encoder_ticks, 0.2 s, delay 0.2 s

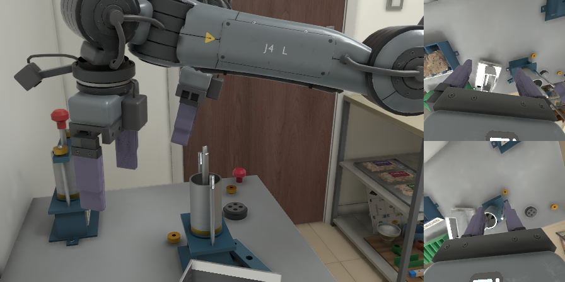R joints 82 23 -101 98 -72 -25 1, 497 -76 252, 27 0 -96, -28 -96 -8, 44. L joints 39 -7 -17 67 40 -106 135, 618 120 268, 4 -9 -99, -40 -91 7, 94. Torso joints 558. Camera 588 614 496, -19 -92 -35, -98 21 -1
2976,2304,901,3162,1224,1765,2055,44,2489,1972,1857,2808,2503,847,3589,94,558

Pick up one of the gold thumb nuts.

2925,2295,918,3027,1223,1832,2123,44,2489,1972,1856,2809,2503,847,3589,94,558
